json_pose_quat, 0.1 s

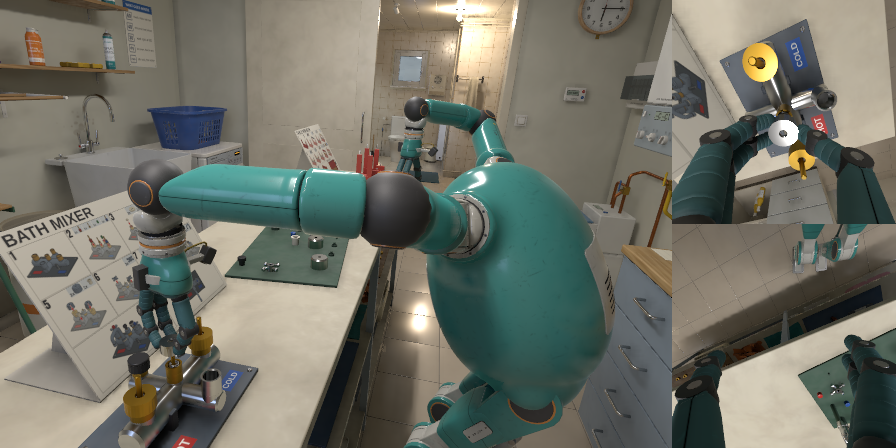R 345 -239 201, 0 -1 -100, 4 100 -1, 126, tips 0 -75 146, 12 74 147, -12 74 147. L 325 660 129, 3 0 -100, -100 9 -3, 22, tips 0 21 145, 12 -18 146, -12 -18 146. Base. Camera -151 974 501, 50 -80 -33, -84 -54 5
{"right": {"position": [0.345, -0.239, 0.201], "rotation": [0.001, 0.018, 1.000, -0.006], "gripper": 0.126, "thumb": [0.000, -0.075, 0.146], "index": [0.012, 0.074, 0.147], "middle": [-0.012, 0.074, 0.147]}, "left": {"position": [0.325, 0.660, 0.129], "rotation": [0.009, -0.675, 0.738, -0.010], "gripper": 0.022, "thumb": [0.000, 0.021, 0.145], "index": [0.012, -0.018, 0.146], "middle": [-0.012, -0.018, 0.146]}, "base": [0.000, 0.000, 0.000]}

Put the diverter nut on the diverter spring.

{"left": {"position": [0.325, 0.660, 0.117], "rotation": [0.009, -0.675, 0.737, -0.011], "gripper": 0.007, "thumb": [0.000, -0.001, 0.135], "index": [0.012, -0.001, 0.140], "middle": [-0.012, -0.001, 0.139]}}
